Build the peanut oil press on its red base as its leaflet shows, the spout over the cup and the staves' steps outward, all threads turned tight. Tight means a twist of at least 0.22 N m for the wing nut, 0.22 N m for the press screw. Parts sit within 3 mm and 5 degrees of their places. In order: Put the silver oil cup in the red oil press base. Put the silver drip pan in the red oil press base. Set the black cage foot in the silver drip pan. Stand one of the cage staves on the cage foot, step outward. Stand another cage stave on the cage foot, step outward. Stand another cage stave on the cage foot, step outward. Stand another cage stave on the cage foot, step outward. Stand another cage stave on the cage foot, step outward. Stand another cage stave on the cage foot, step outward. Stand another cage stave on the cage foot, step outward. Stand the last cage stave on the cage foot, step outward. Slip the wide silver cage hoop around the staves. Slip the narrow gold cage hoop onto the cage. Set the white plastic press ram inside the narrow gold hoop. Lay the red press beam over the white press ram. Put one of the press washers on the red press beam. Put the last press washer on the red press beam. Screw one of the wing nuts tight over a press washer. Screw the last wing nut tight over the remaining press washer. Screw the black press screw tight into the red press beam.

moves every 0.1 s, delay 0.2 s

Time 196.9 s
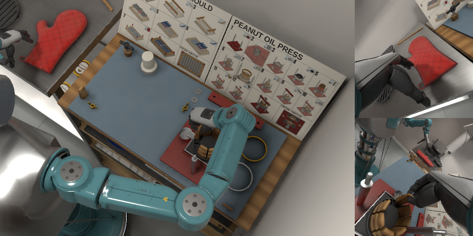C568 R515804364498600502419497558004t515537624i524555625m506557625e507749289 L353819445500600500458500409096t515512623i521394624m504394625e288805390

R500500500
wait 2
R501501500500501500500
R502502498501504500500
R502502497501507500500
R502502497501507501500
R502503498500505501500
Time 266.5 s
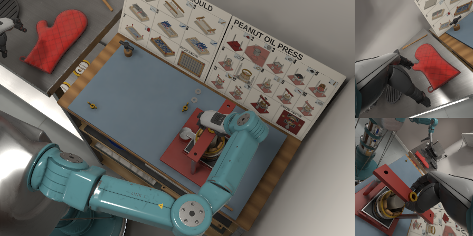C568 R523789356506599511418498557030t514524624i523568625m506569625e504734282 L353801445500600500458500409096t515512623i521394624m504394625e287786390

R499501500
R500502499
R500503500
R499503500
R499503500
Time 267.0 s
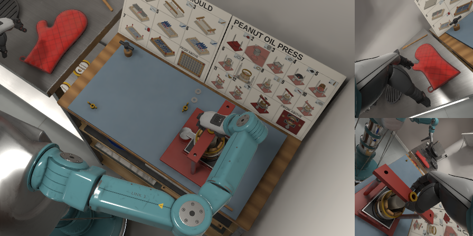C568 R523791356505599512418498557030t514524624i523568625m506569625e504735282 L353801445500600500458500409096t515512623i521394624m504394625e287786390

R499502499t503530490
R500503499
R500503500
R499503500
R499502500
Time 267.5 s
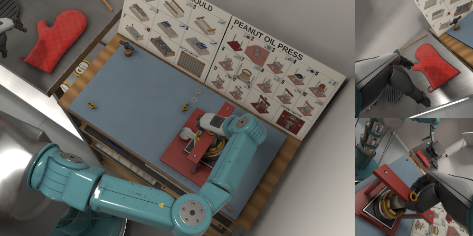C568 R523794356505599511418498557030t514524624i523568625m506569625e504736282 L353801445500600500458500409096t515512623i521394624m504394625e287786390

R499502500
R500503500
R500503499
R500503499
R499501500
